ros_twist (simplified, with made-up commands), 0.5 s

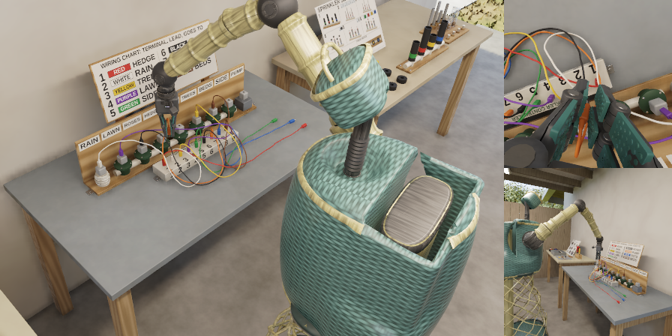R 817 -153 218, -1 1 -100, 72 70 0, 12. Base. Camera -266 944 1355, 41 -64 -65, -82 -58 5

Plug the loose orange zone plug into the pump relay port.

twist: {linear: {x: 0.021, y: -0.203, z: 0.029}, angular: {x: -0.22, y: -0.29, z: 0.62}}
gripper: {position: 0.000}
cmd_vel: {linear: {x: 0.000, y: 0.000}, angular: {z: 0.000}}
